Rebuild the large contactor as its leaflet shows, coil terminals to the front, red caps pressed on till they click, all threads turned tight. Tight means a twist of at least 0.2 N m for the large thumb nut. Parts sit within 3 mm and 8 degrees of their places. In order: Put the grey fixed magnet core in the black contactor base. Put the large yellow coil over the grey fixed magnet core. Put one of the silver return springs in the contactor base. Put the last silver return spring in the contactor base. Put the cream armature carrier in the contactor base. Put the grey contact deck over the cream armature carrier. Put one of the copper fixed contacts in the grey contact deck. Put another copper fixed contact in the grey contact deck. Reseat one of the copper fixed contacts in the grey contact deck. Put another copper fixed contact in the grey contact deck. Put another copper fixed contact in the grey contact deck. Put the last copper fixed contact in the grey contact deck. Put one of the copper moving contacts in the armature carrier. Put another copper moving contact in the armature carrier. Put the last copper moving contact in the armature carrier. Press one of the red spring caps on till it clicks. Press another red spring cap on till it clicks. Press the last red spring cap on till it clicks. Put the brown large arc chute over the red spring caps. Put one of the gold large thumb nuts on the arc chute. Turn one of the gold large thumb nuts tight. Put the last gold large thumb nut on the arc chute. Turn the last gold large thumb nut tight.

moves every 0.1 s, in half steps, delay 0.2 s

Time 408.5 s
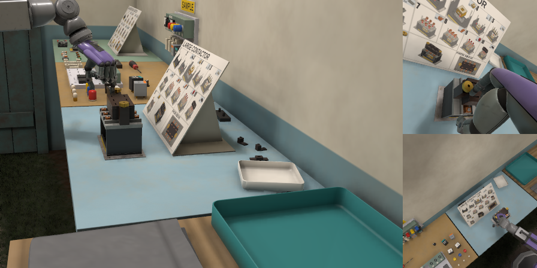C519 R435581565494600501597506478025t515518622i513580622m506536587r492531578l482533570e389531554

R528500519i501501500
R528498501500498500500i499504500
R526496488i499505500
R522498480i499506501
R515498471i498508501
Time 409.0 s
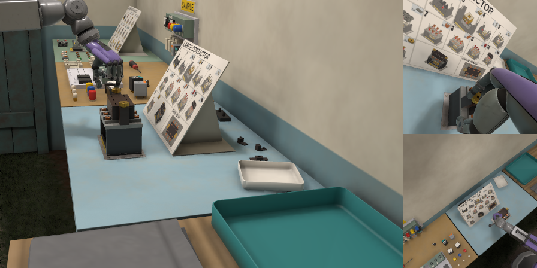C519 R440581572493600501598507480020t515519622i516571622m506536587r492531578l482533570e395530559

R504498466i498507500
R490498467
R479498473
R473498485i499499500
R471498495i500497500
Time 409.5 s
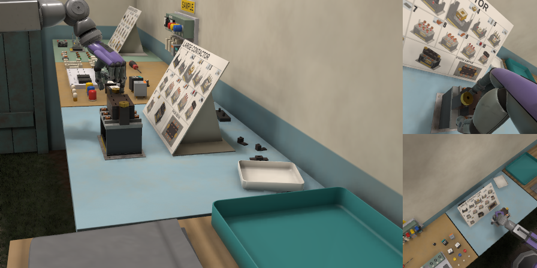C519 R441581565494600501598507480025t515519622i515581623m506536587r492531578l482533570e395531553

R472498507i500495500
R474500515
R483500524i502490501
R493500533i502489501
R507500538i502490500
